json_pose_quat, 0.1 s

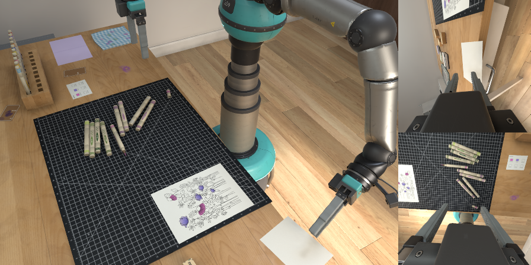R 397 56 261, 0 0 -100, 0 -100 0, 80. L 218 645 46, 84 20 -50, -49 -13 -86, 31. Camera 626 883 733, -32 -65 -69, -89 45 -1
{"right": {"position": [0.397, 0.056, 0.261], "rotation": [0.000, -1.000, 0.000, 0.000], "gripper": 0.080}, "left": {"position": [0.218, 0.645, 0.046], "rotation": [0.389, -0.685, 0.532, -0.311], "gripper": 0.031}}

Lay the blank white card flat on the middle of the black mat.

{"left": {"position": [0.190, 0.644, 0.040], "rotation": [0.424, -0.640, 0.528, -0.363]}}
